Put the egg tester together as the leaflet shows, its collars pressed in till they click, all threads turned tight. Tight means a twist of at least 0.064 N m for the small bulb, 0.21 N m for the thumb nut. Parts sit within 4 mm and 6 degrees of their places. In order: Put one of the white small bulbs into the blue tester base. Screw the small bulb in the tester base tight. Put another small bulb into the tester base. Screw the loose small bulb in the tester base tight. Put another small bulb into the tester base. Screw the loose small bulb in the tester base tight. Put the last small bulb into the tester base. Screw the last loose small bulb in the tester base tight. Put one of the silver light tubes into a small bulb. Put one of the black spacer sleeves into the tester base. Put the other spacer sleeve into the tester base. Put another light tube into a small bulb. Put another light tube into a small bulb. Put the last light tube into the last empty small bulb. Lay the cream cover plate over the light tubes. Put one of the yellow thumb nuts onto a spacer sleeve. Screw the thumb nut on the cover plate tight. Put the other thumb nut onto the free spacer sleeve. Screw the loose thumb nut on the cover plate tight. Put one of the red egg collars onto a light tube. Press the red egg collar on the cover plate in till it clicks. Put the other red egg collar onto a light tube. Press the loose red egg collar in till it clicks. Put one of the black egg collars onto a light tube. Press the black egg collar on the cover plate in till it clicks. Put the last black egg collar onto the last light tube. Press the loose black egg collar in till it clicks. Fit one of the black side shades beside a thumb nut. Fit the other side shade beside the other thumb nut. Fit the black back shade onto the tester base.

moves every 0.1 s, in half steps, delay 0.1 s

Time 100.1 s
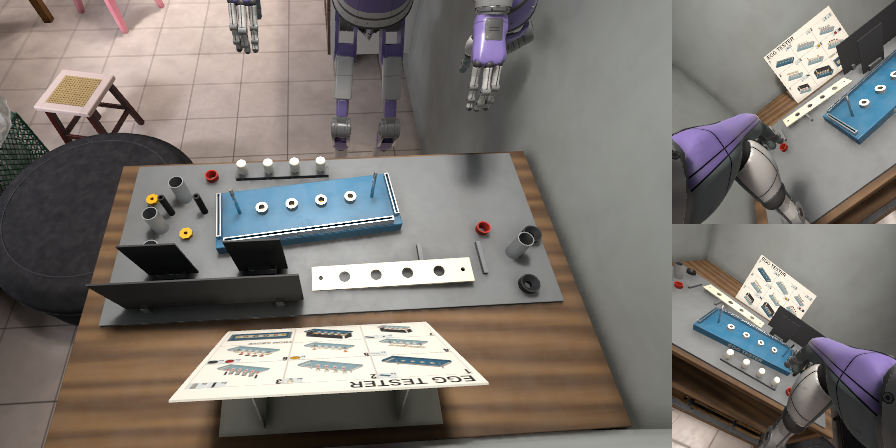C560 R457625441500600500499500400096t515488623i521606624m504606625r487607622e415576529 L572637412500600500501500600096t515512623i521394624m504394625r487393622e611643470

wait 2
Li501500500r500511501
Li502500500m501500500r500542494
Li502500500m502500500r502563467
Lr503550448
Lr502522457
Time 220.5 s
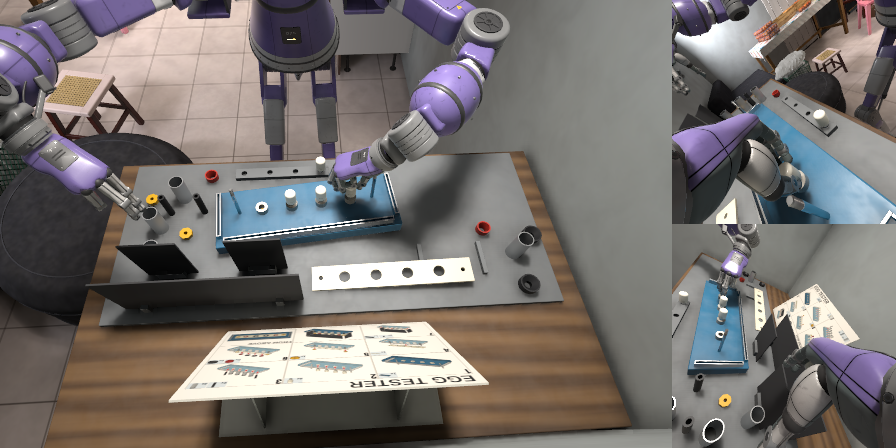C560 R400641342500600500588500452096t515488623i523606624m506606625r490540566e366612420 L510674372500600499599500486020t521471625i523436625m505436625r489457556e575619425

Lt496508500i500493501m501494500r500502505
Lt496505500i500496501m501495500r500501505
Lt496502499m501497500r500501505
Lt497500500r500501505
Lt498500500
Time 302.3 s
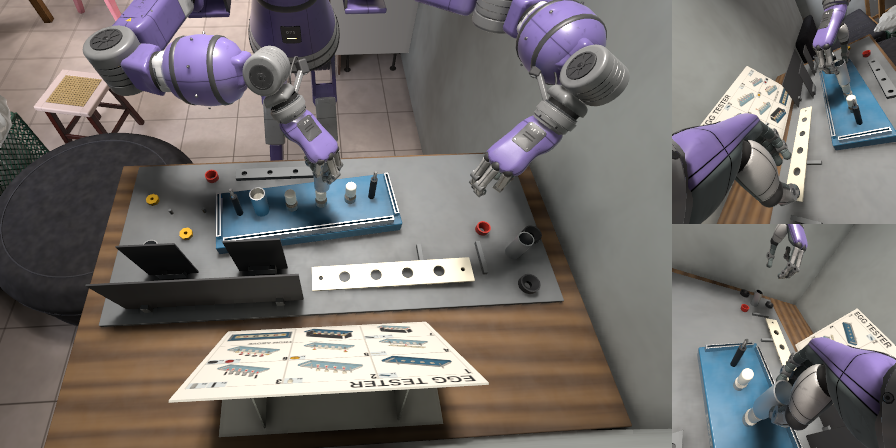C560 R493654369499600500575500434029t515525624i524569625m506568625r490541559e401614399 L573641352500600500582500557034t515478625i523428626m506429625r490460566e582604434

R493512498499500498500e492500501
R495520498
R499524498
R500534500
R500538500
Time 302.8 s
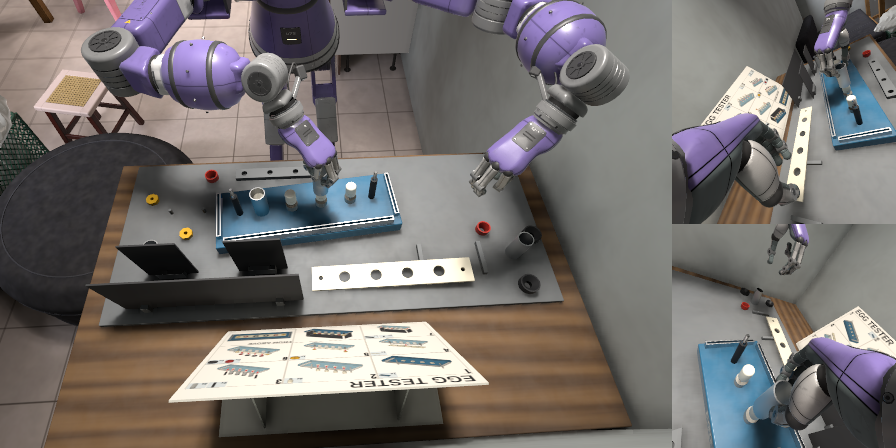C560 R492658369500600500575499434029t515525624i524569625m506568625r490541559e400615399 L573640352500600500582500557034t515478625i523428626m506429625r490460566e582605434

R500538500
R500534500
R500530500
R500524500
R500520500
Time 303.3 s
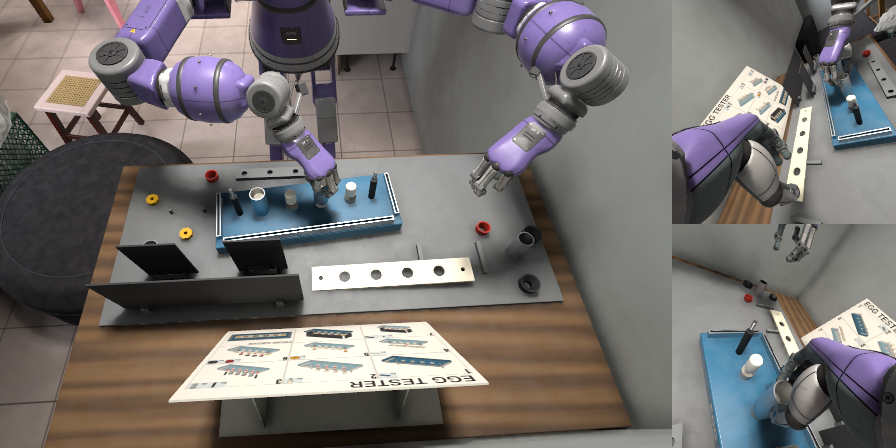C560 R492668369500600500575500434029t515525624i524569625m506568625r490541559e400621400 L573641352500600500582500557034t515478625i523428626m506429625r490460566e582605434

R500516500
R500510500
R500506500
hold
hold
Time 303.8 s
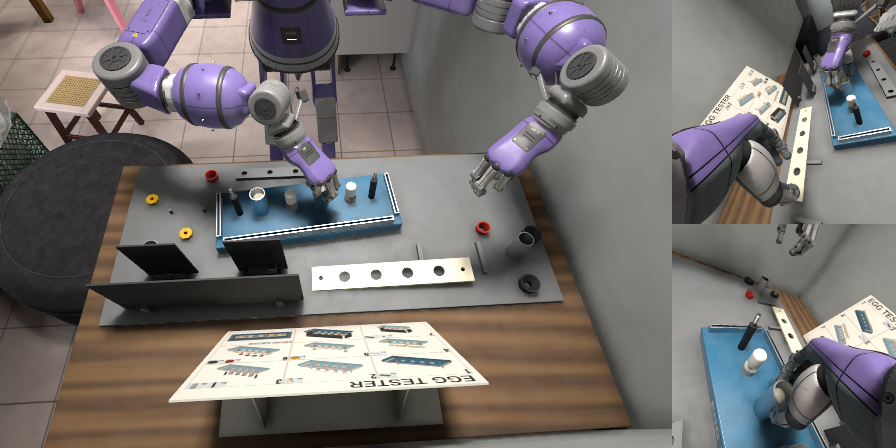C560 R492671369500600500575499434029t515525624i524569625m506568625r490541559e400623400 L573641352500600500582500557034t515478625i523428626m506429625r490460566e582605434

Rt500504499m500498500
Rt500501500i500499500m500499500
Rt500499500i500501500m500501500
Rt500499500i500502500
Rt500498500i500502500m500502500
Rt500497500i500503500m500503500
Rt500494500i500506500m500507500r500500501
R500500500i500504500r500499504
Rt500497500r500499505
Rr500499504
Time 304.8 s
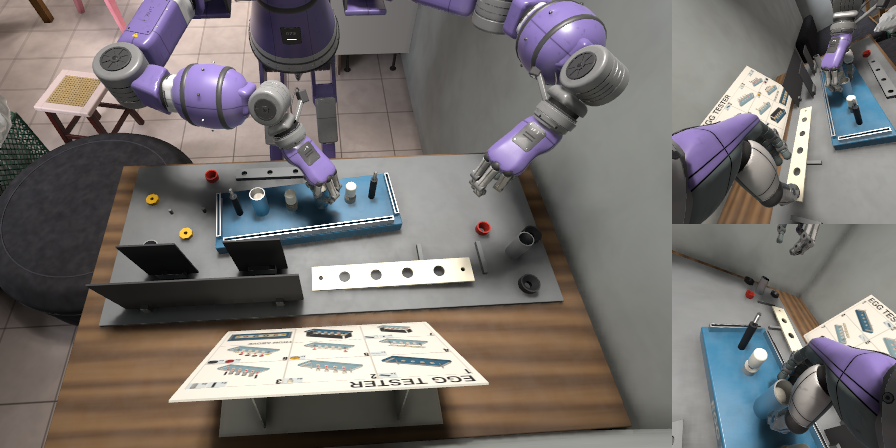C560 R492672369500600500575500434043t515518624i524576625m506575626r490541562e400623400 L573641352500600500582500557034t515478625i523428626m506429625r490460566e582605434

Rr500500503
hold
hold
R500476500
R498452501500502500500e499468496
R490434497500506500500e495458498
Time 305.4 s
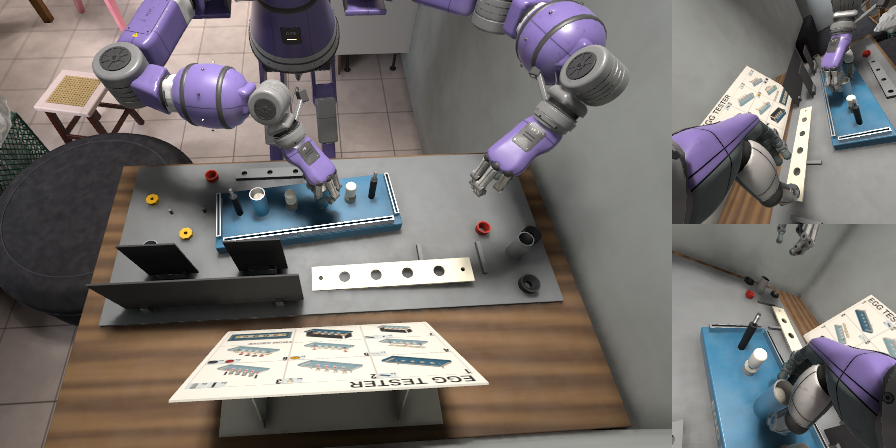C560 R492670369500600500575500434044t515517624i524576625m506576626r490540566e400622400 L573641352500600500582500557034t515478625i523428626m506429625r490460566e582605434

R478434493500512500500e485460501
R455452483500532500500
R433474474503554501500
R420488468502564499500
R415494468500566500500
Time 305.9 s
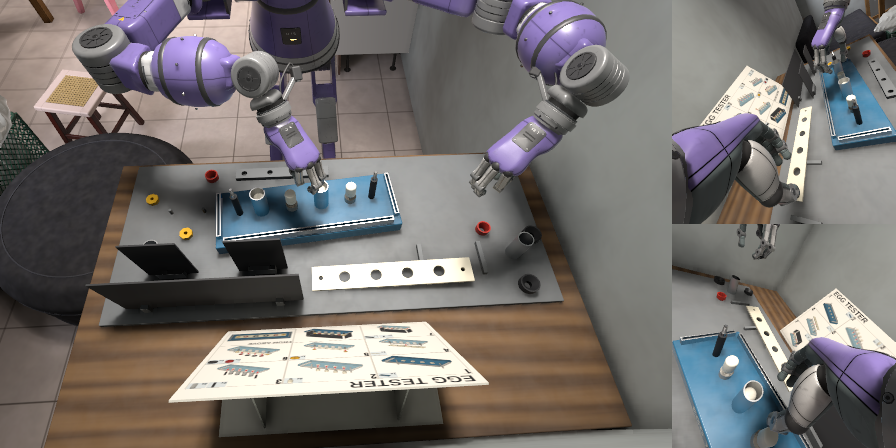C560 R483656365500600500558500418044t515517624i524576625m506576626r490540566e395614401 L573641352500600500582500557034t515478625i523428626m506429625r490460566e582605434

R413496468501564502500e471490513
R413496466501566502500e476488511
R413496466499566503500e482492509
R413498468501566502500e486496507
R413496468500566500500e489496506
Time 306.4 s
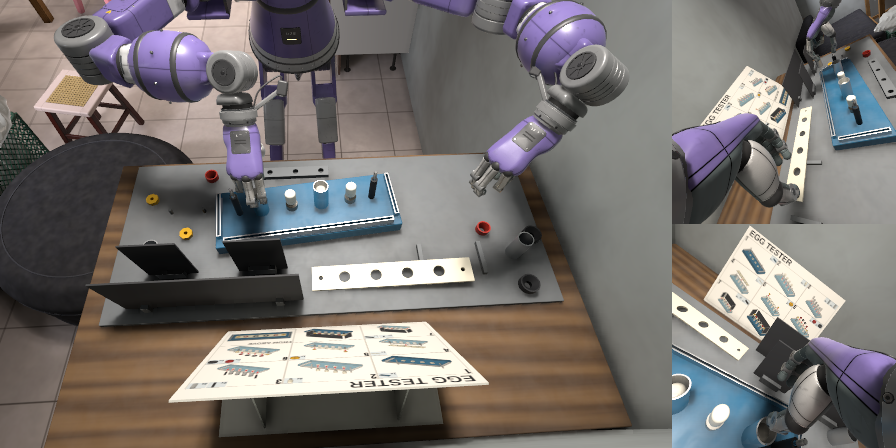C560 R462655358501600500507500400044t515517624i524576625m506576626r490540566e387612405 L573641352500600500582500557034t515478625i523428626m506429625r490460566e582605434

R413496466501566502500e489496506
R413498466501564502500e498496501
R415498468501564502500e500498500
R413498466501566502500e502500499
R415494468499566503500e506498498
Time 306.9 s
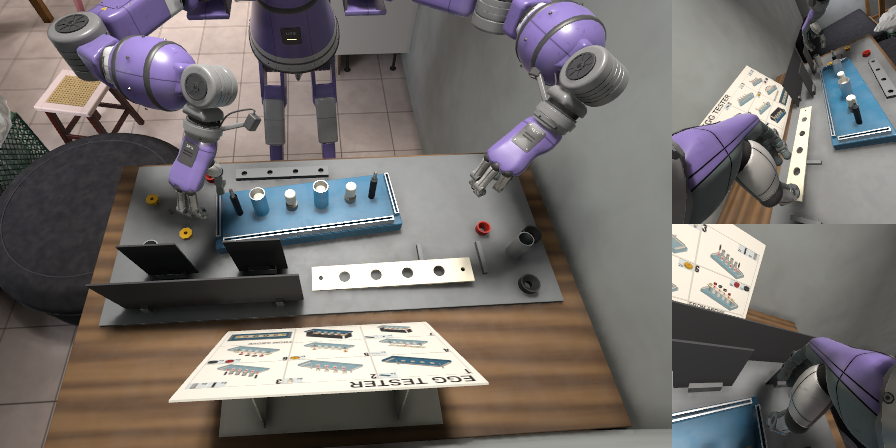C560 R436654348501600500443501418044t515517624i524576625m506576626r490540566e385611406 L573641352500600500582500557034t515478625i523428626m506429625r490460566e582605434

R416498469501566502500e511488494
R415496468500564500500e512470493
R415496468498564501500e516468492
R416500469499564503500e526468488
R433518476501552502500e526492488
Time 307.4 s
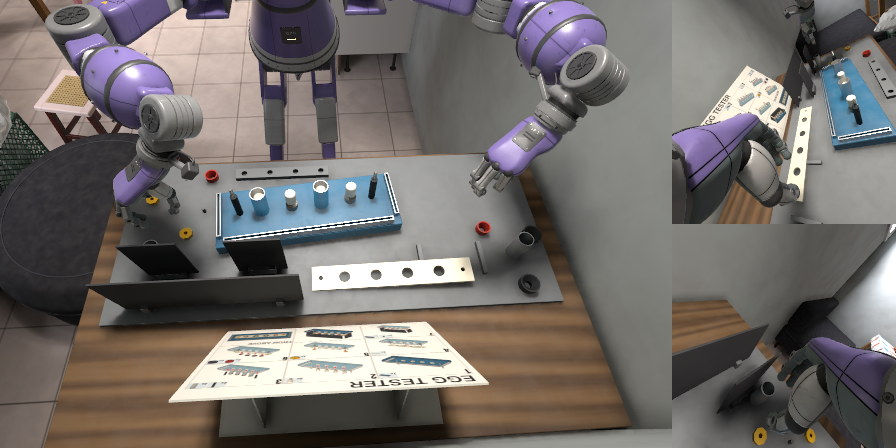C560 R413653339501600500406501466044t515517624i524576625m506576626r490540566e387606405 L573640352500600500582500557034t515478625i523428626m506429625r490460566e582605434

R452534480500538500500e522512490
R475556490500520500500
R490564495
R497562499
R500550500
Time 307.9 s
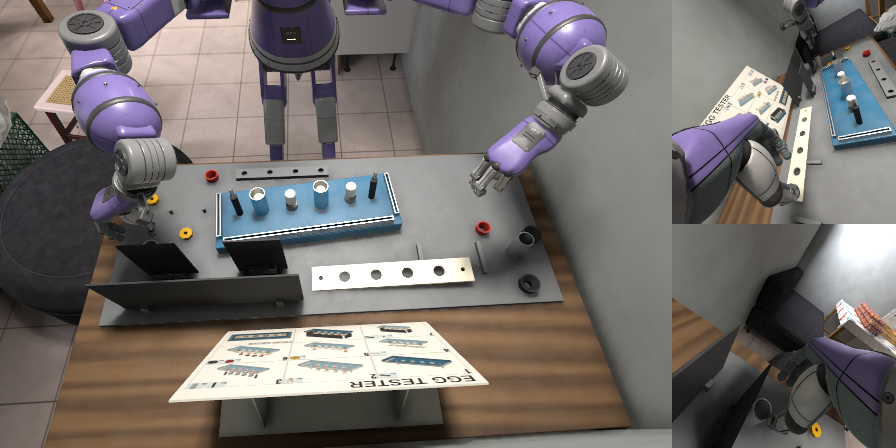C560 R402663335501600500400501495044t515517624i524576625m506576626r490540566e392609402 L573641352500600500582500557034t515478625i523428626m506429625r490460566e582605434

R502528499
hold
hold
hold
R500516500
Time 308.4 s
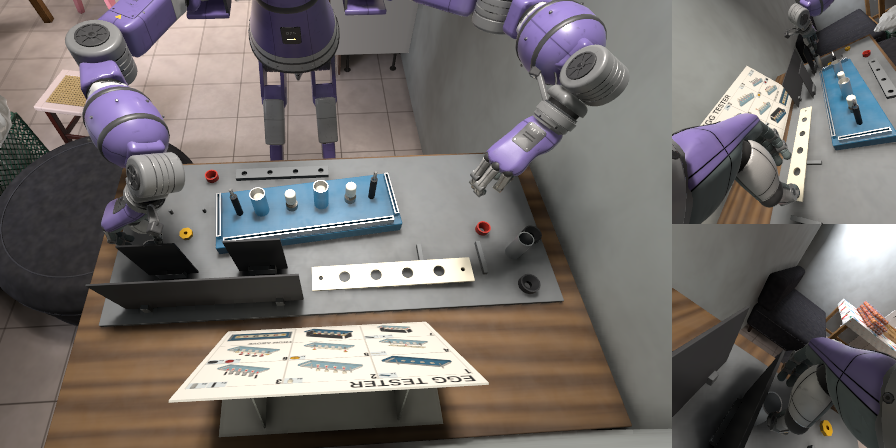C560 R402670335500600500400500494044t515517624i524576625m506576626r490540566e392613402 L573641352500600500582500557034t515478625i523428626m506429625r490460566e582605434

R500534500
R500540500
R500536500
R500526500
R500518500
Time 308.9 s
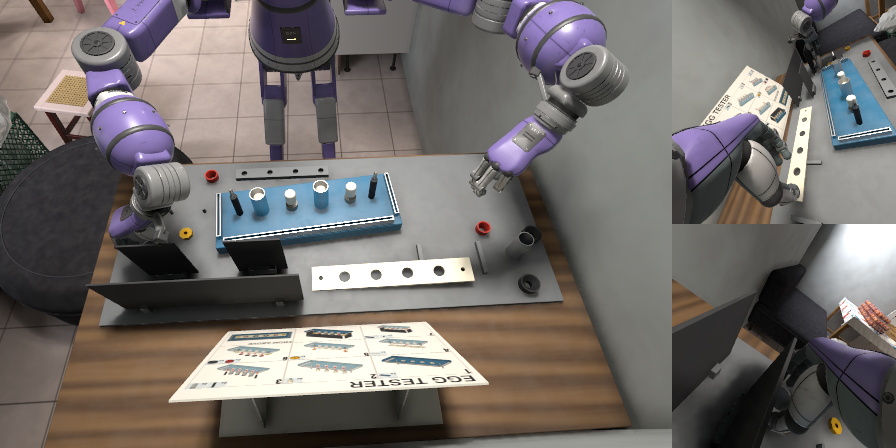C560 R402677335500600500400500494044t515517624i524576625m506576626r490540566e393617402 L573641352500600500582500557034t515478625i523428626m506429625r490460566e582605434

R500510500
hold
hold
Rt500503500i500498500m500497500
Rt500505500i500495500m500495500
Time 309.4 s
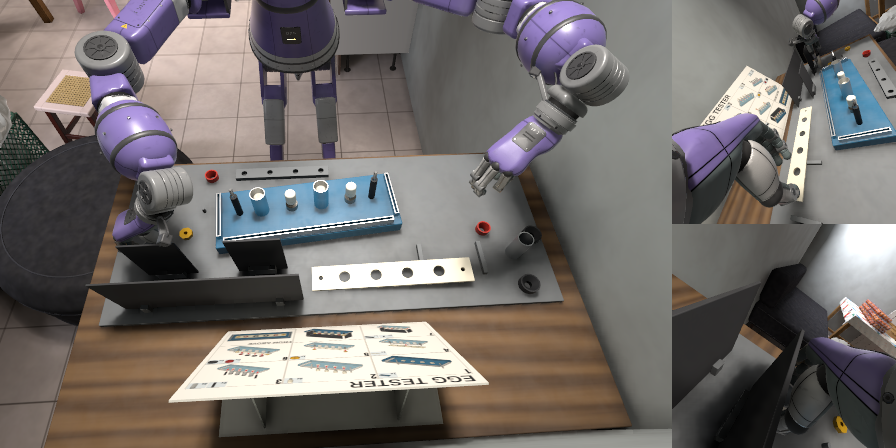C560 R402680335500600500400500494043t515517624i524576625m506576626r490540566e393618402 L573641352500600500582500557034t515478625i523428626m506429625r490460566e582605434

Rt500505500m500495500
Rt500505500i500496500m500495500
Rt500504500i500496500m500495500
Rt500504500i500496500m500495500
Rt500499500i500496500m500499500
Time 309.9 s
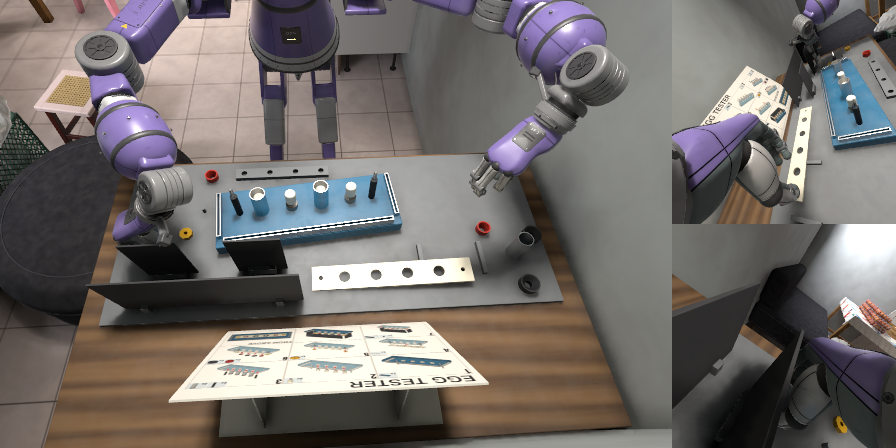C560 R402680335500600500400500494030t515523625i524569625m506569626r490540566e393618402 L573641352500600500582500557034t515478625i523428626m506429625r490460566e582605434

Ri500495500
Rt500504499i499500500m500497499
R500500500t500509499i499500500m500496499r500500498
Rt500508499r500500497
Rt500506499
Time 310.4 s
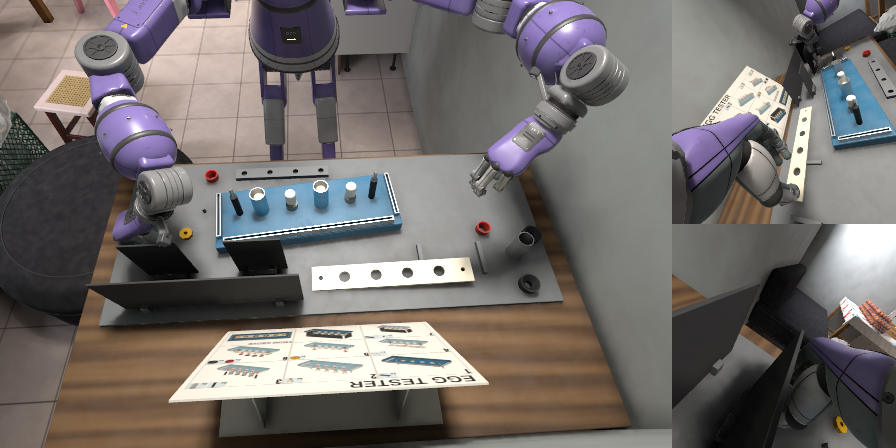C560 R402680335500600500400500494029t515524625i523568626m506568626r490541565e393618402 L573641352500600500582500557034t515478625i523428626m506429625r490460566e582605434

Rt500505499i500498499r500500497
hold
hold
R500474500e497480499
R500446500e494466500
R500418500t500506499r500501499e492458501
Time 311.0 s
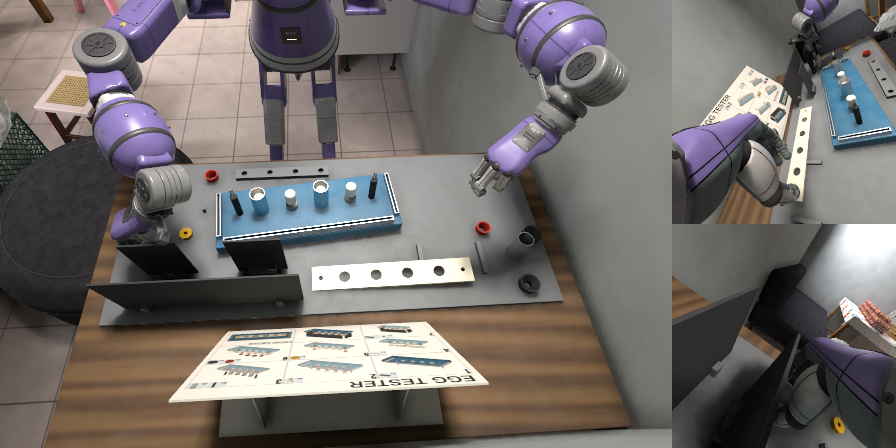C560 R402678335500600500400500494029t515524625i524567625m506568626r490541561e393617402 L573641352500600500582500557034t515478625i523428626m506429625r490460566e582605434

R505408502500498500500e493454503
R521410509500490500500
R540424517501480502500r500500499
R566444529501466502500e492456507
R586460536500456500500e493454509
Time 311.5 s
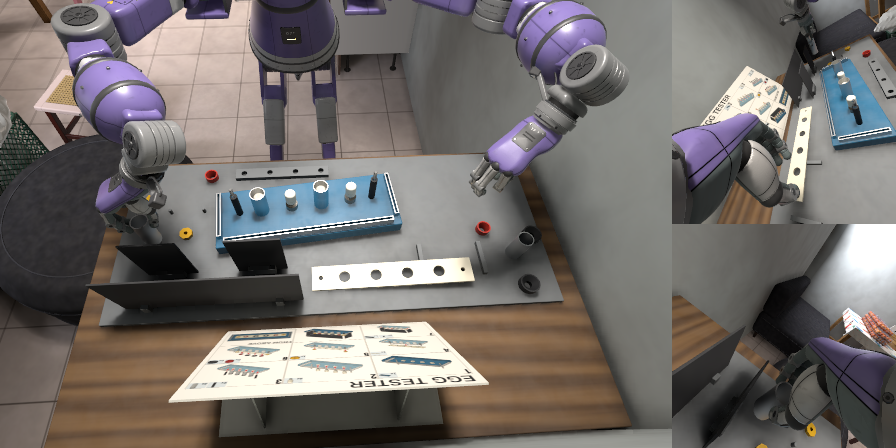C560 R408655337500600499401500484029t515524625i524567625m506568626r490541560e390606403 L573641352500600500582500557034t515478625i523428626m506429625r490460566e582605434

R597468543502450499500e500452506
R602472543502448499500e510462503
R600476544502448499500r500501499e515472499
R602472543502448499500e516476498
R600472544502448499500e524476495
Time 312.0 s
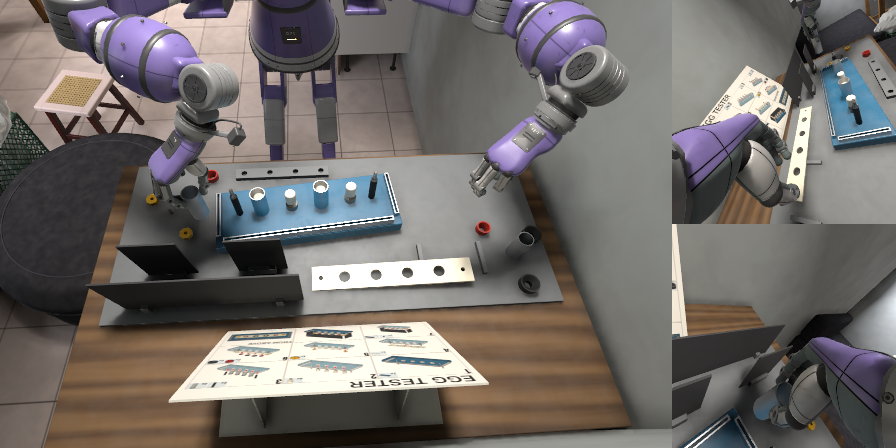C560 R434647349499600500420499441029t515524625i524567625m506568626r490542559e391595405 L573641352500600500582500557034t515478625i523428626m506429625r490460566e582605434

R602474543500448500500
R599474542500448500500
R599474542502448499500
R596476541501448497500
R591484539501450497500e532486494
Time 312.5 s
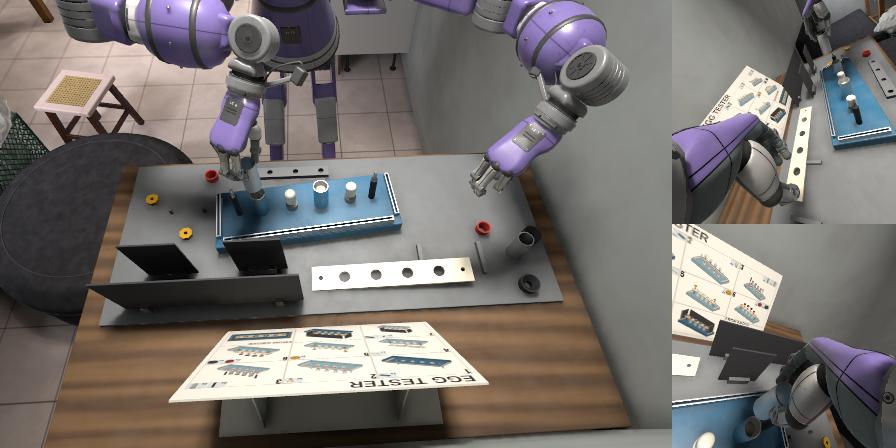C560 R461640360499600500457499410029t515524625i524567625m506568626r490542559e398590403 L573641352500600500582500557034t515478625i523428626m506429625r490460566e582604434

R571508531500462500500
R549532522500476500500
R523554511
R507564502m500495498
R500558500
